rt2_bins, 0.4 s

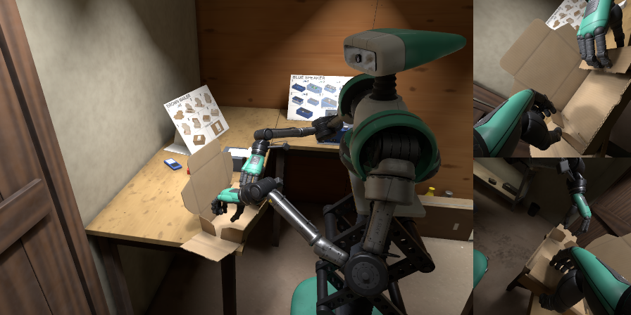R 409 -61 877, 2 12 -99, 20 97 13, 58, tips 15 10 124, 21 83 125, 4 83 125, -13 83 122, -28 85 109. L 469 149 909, 25 -2 -97, -79 58 -21, 29, tips 15 -26 123, 21 -69 125, 4 -71 125, -12 -72 122, -27 -74 109. Base. Camera 262 979 1572, 18 -87 -46, -98 -20 -1

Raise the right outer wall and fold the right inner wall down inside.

0 128 128 128 128 128 128 103 128 128 128 128 128 128 128 127 129 128 128 128 128 128 128 138 128 128 140 119 71 169 128 127 128 128 129 128 127 128 128 128 128 128 128 128 128 128 128 128
